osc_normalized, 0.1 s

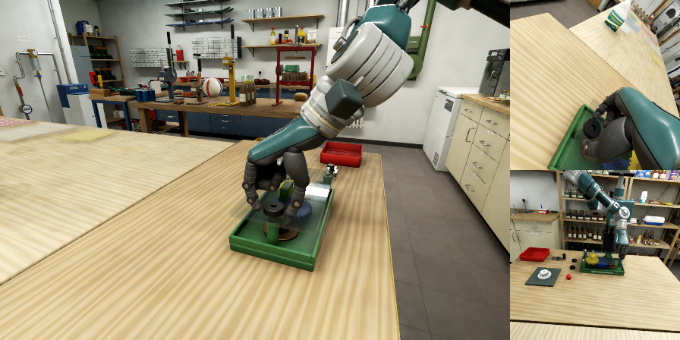R 491 -2 91, 0 1 -100, 100 4 0, 23, tips 15 21 125, 15 74 126, 6 44 74, -10 40 66, -21 39 59. Base. Camera 383 331 290, 35 -86 -37, -93 -38 -1

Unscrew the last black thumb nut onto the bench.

[0.003, 0.003, -0.001, 0.007, -0.004, -0.327, 0.52, 0.000, 0.000, 0.000, 0.000, 0.000, 0.000, 0.000, 0.000, 0.000, 0.000, 0.000, 0.000, 0.000, 0.000, 0.000, 0.000, 0.000, 0.000]
